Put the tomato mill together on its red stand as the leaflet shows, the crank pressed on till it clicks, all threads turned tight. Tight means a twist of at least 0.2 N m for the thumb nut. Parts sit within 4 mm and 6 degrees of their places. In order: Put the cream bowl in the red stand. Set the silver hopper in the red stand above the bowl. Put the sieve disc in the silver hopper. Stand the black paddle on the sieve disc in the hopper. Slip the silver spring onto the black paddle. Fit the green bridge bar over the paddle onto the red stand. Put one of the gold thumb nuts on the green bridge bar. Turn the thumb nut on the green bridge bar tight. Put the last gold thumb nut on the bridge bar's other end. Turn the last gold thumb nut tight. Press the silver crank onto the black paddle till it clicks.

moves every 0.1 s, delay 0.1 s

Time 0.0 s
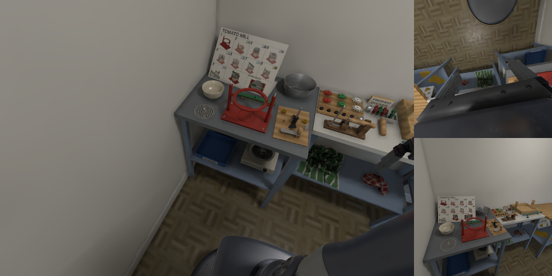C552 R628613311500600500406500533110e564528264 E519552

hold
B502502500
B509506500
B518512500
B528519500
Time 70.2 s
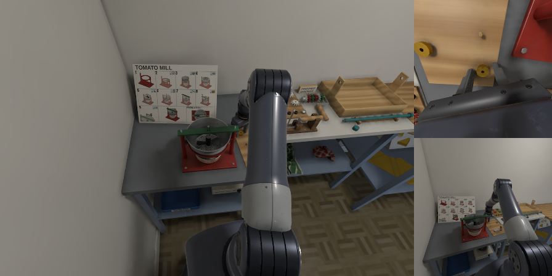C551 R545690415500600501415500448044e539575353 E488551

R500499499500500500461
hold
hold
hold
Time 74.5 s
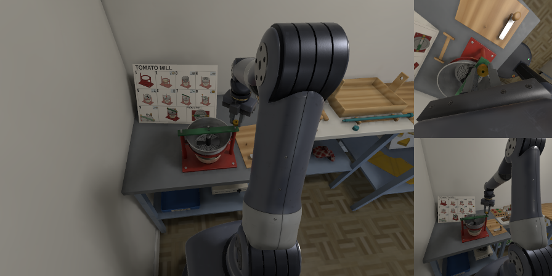C551 R530640385501600500583500445025e531536315 E488551

R500504499
R501503499
hold
hold
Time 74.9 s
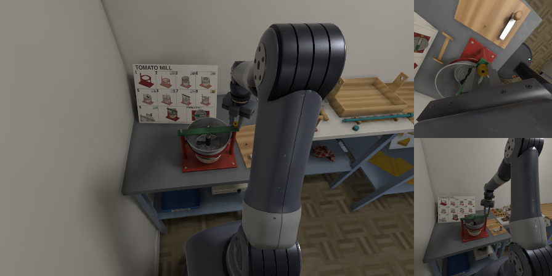C551 R530642385501600500583500445024e531536315 E488551

hold
R500503499499500500504
R500506499499504500500
R500504499500525500500
R501501499500547500500
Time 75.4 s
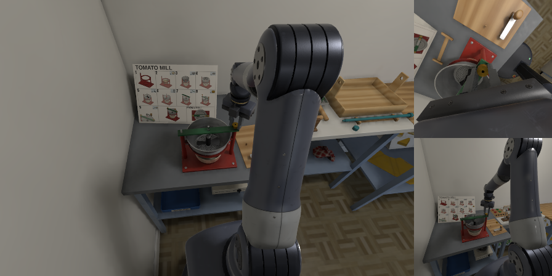C551 R530643385500600500580499439024e531537316 E488551

R501501499500558500500
R501501499500560500500
R501501499500560500500
R501501499500559500500
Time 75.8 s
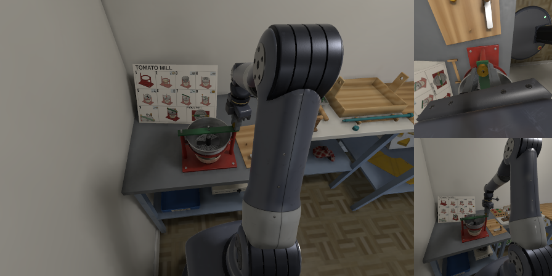C551 R530643385500600500507500400024e531537317 E488551

R501501499500559500500
R501501498500560500500
R501501498500560500500
R501502498500559500500
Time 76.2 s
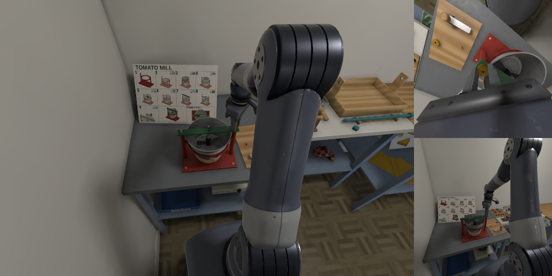C551 R530643385500600500427500432024e531537316 E488551

R501502498500559500500
R501502498499560500500
R500502498499561500500
R500502498500560500500
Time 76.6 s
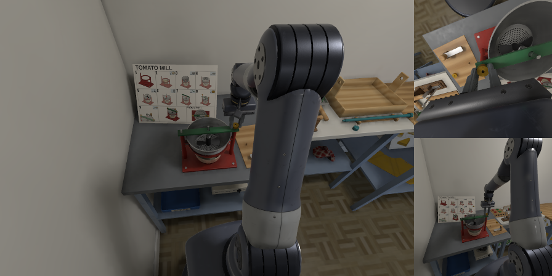C551 R530643385500600500401500513024e531537317 E488551

R500502498500560500500
R500502498499560500500
R500502498499559500500
R500502498499560500500
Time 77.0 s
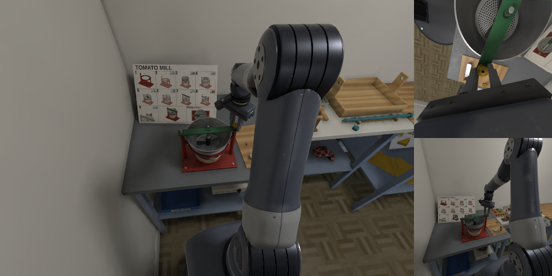C551 R530643385500600500448500586024e531537317 E488551

R500502498500560500500
R500502498500559500500
R500502499499560500500
R500502499499560500500
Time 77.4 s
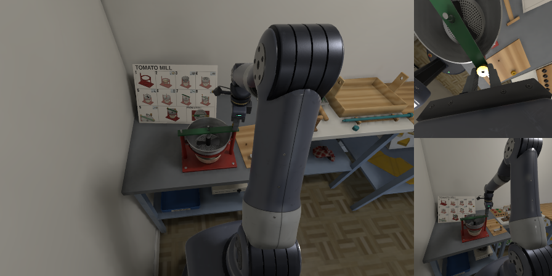C551 R530643385500600500535500594024e531537317 E488551

R500502499500559500500
R500502499500556500510
R500502499500536500500
R500500499500513500500
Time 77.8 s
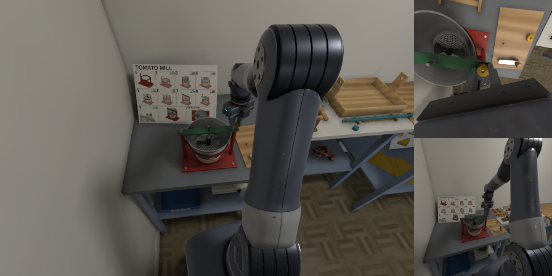C551 R530644385500600500592500538034e531537317 E488551

hold
R501499499500500500500
hold
hold
R500498500500476500500
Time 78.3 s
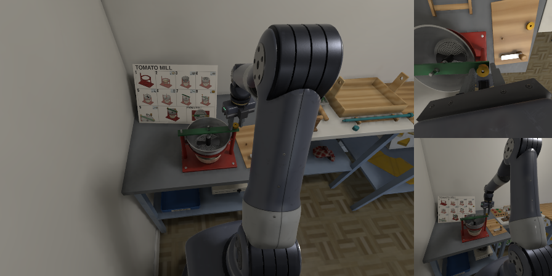C551 R530644385500600500594500534034e531537317 E488551

R500497500500451500500
R500498499500442500500
R501499499500442500500
R501500499500442501500
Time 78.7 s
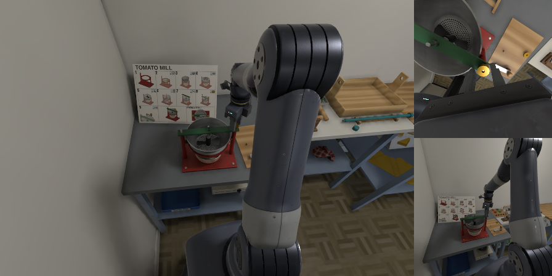C551 R530643385501600500542500591034e531537316 E488551

R501500500500441501500
R500500499500440500500
R500499499500441500500
R500499499500442500500
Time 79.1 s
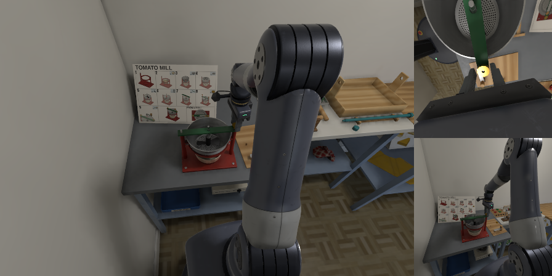C551 R530643385500600500456500590034e531537316 E488551

R501500500500441500500
R500500500500442500500
R500499499500441501500
R500499499500442501500
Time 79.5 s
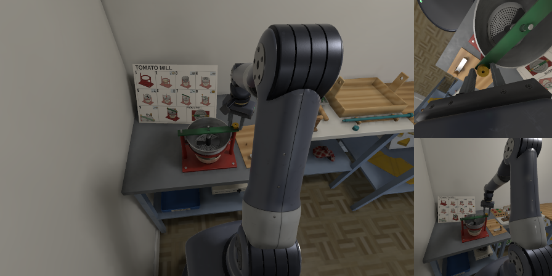C551 R530643385500600500403500523034e531537316 E488551

R501500499500441500500
R501500500500442500500
R500499499500441500500
R500499499500442500500
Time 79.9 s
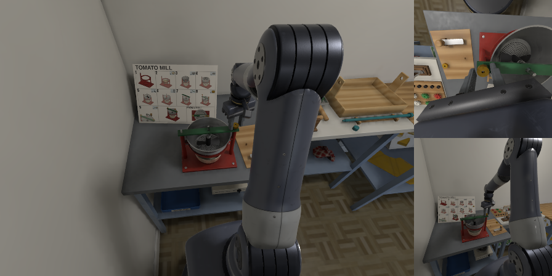C551 R530643385500600500420500440034e531537316 E488551

R500500499500441500500
R501500500500442500500
R501499500500442500500
R501499499500442501500
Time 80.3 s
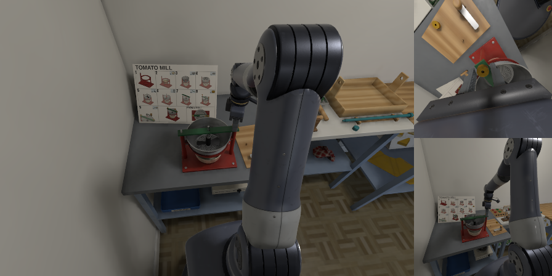C551 R530643385501600500497500400034e531537317 E488551

R500500499500442501500
R500500499501441500500
R500499499501441500500
R500499499500442500500
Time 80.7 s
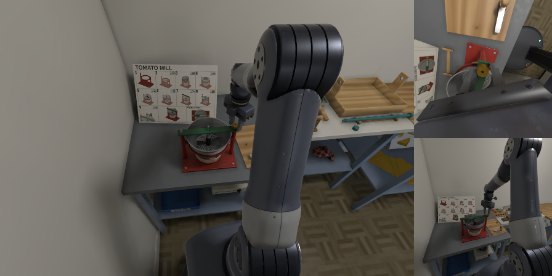C551 R530643385500600500575500434034e531537316 E488551

R501500500500446500493
R501500500500467500500
R501499499500493500493
R500499499500524500493
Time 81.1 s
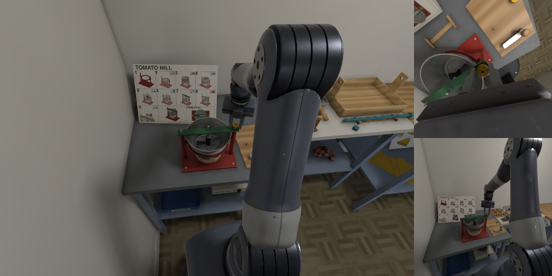C551 R530643385500600500597499477027e531537316 E488551

R500500499500547500500
R501500499500557500493
R501500499500559500500
R501500499500559500500
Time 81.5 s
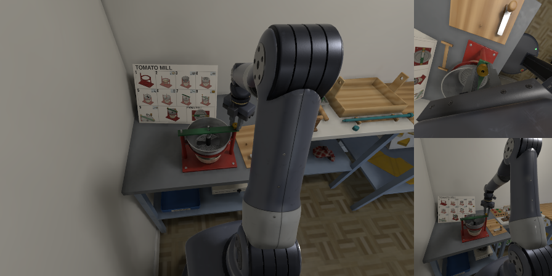C551 R530643385500600500554500416024e531537317 E488551

R501500499500559500500
R501500499500559500500
R501500499500560500500
R501500499500559500500
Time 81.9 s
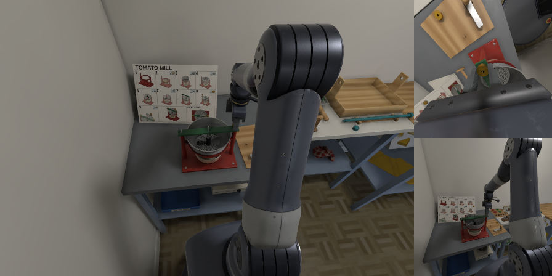C551 R530643385500600500468500405024e531537316 E488551

R501500498500559500500
R501500498500558500500
R501500498499558500500
R501500498499560500500
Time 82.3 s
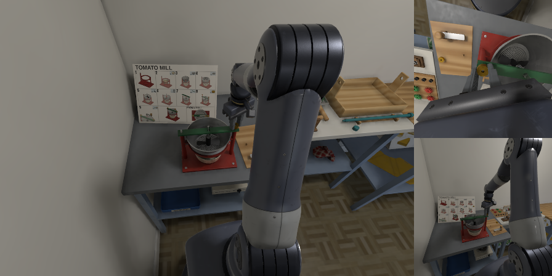C551 R530643385500600500406500465024e531537316 E488551

R501500498499559500500
R501500498499559500500
R501500498499559500500
R500500498499560500500
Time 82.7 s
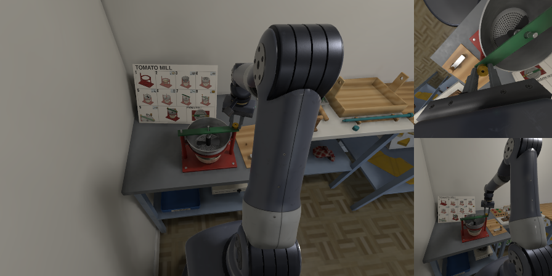C551 R530643385500600500413500550024e531537316 E488551

R500500498499559500500
R500500498500558500500
R500500498500558500500
R500500498499558500500
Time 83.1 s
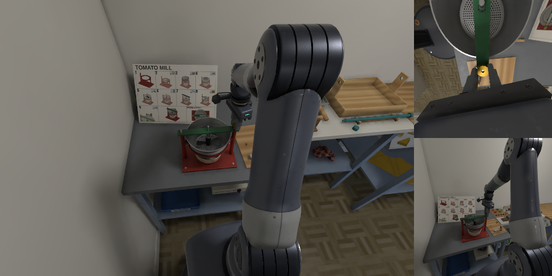C551 R530644385500600500483500599024e531537316 E488551

R500500498499560500500
R500500499500560500500
R500500499500558500500
R500500499500558500500
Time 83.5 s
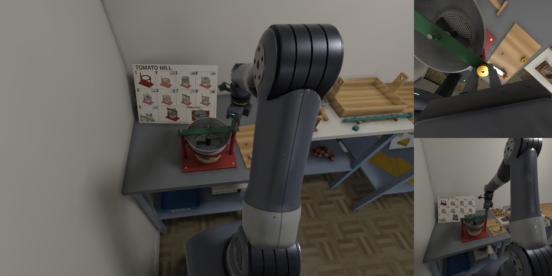C551 R530644385500600500567500575024e531537317 E488551

R500500499500555500510
R500500499500535500500
R500500499500513500500
R501499500500502500500
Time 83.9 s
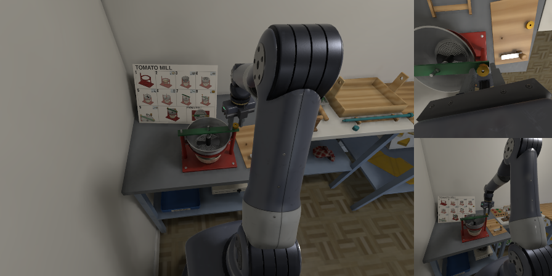C551 R530644385500600500595500530034e531537317 E488551

R501499500
hold
hold
R500499499500475500500
R500499499500451500500
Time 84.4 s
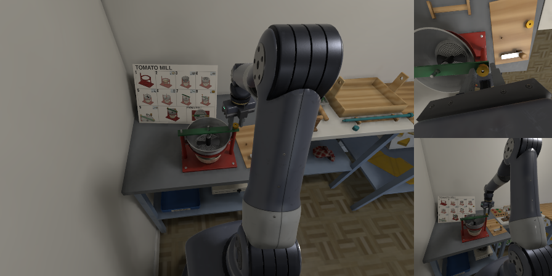C551 R530644385500600500594500535034e531537317 E488551

R500499499500442501500
R500500499500441501500
R501500499500441500500
R500500499500441500500
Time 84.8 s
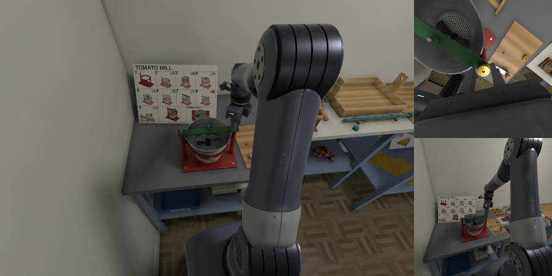C551 R530644385500600500535500594034e531537317 E488551

R500499499500440500500
R500499500500441500500
R501499500500441500500
R501500499500442501500
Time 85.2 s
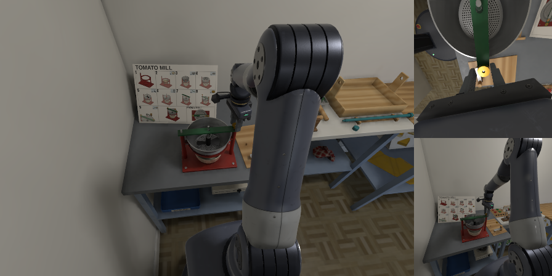C551 R530644385501600500448500586034e531537317 E488551

R501500499500441501500
R500499499500441500500
R500499499500440500500
R500499499500441500500
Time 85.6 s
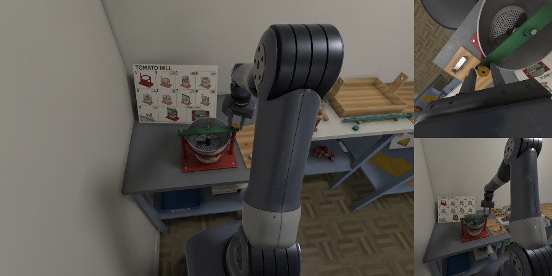C551 R530644385500600500401500514034e531537316 E488551

R501500500500441500500
R500500500500441500500
R500500499500441500500
R501499499500442500500
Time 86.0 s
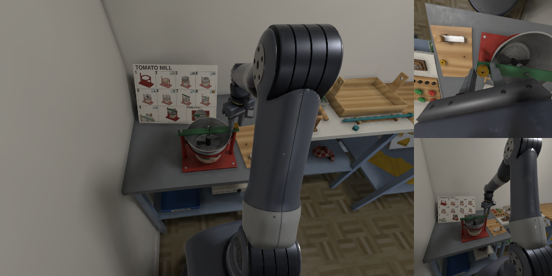C551 R530644385500600500427500431034e531537317 E488551

R501499499500442501500
R500499500500440501500
R500500500500441500500
R500500499501442500500
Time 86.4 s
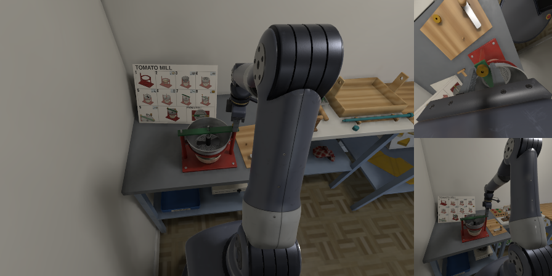C551 R530644385500600500507500400034e531537317 E488551

R501499499501441500500
R501499499500441500500
R500500499500441500500
R500500499500445500493
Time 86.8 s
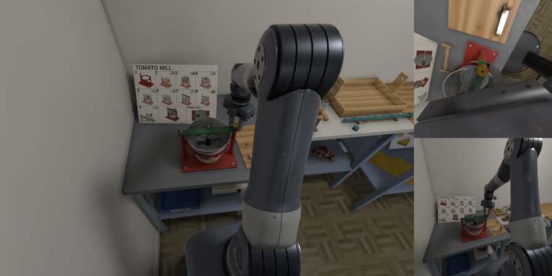C551 R530644385500600500581500442034e531537317 E488551

R501499499500465500500
R501499500500492500500
R500500500500524500493
R500500499500547500500
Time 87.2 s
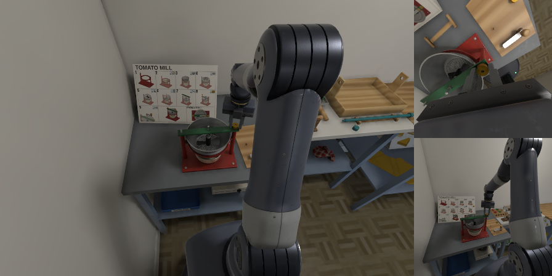C551 R530644385500600500596500474025e531537317 E488551

R501500499500558500500
R501500499500559500493
R501500499500559500500
R501500499500559500500
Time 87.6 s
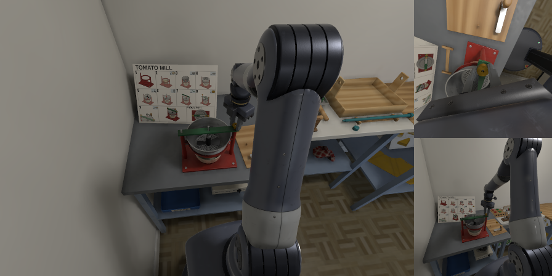C551 R530644385500600500543500410024e531537316 E488551

R501500499500559500500
R501500498500559500500
R501500498500559500500
R501500498500560500500
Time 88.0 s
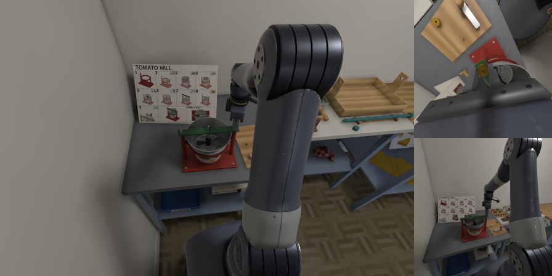C551 R530644385500600500457500410024e531537316 E488551

R501500498500560500500
R501500498499560500500
R501500497499558500500
R501500497499559500500
